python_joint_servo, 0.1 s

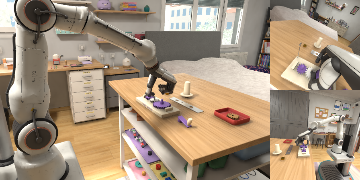R joints -7 2 112 3 33 -5, 634 127 58, 0 22 -98, 100 -1 0, 26, tips 23 33 155, 24 100 156, 9 61 105, -13 57 93, -30 56 84. Torso joints 290. Base. Camera 89 -616 393, 46 83 -32, 88 -48 0
arm.servo_j([-0.118, 0.035, 1.947, 0.046, 0.581, -0.082])
arm.gripper.move(0.026)
arm.move_thumb(0.023, 0.033, 0.155)
arm.move_index(0.024, 0.100, 0.156)
arm.move_middle(0.009, 0.061, 0.105)
arm.move_ring(-0.013, 0.057, 0.093)
arm.move_little(-0.030, 0.056, 0.084)
torso.move(0.290)
base.move(0.000, 0.000, 0.000)

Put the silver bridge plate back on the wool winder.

arm.servo_j([-0.077, 0.152, 1.808, 0.053, 0.614, -0.151])
arm.gripper.move(0.027)
arm.move_ring(-0.014, 0.057, 0.094)
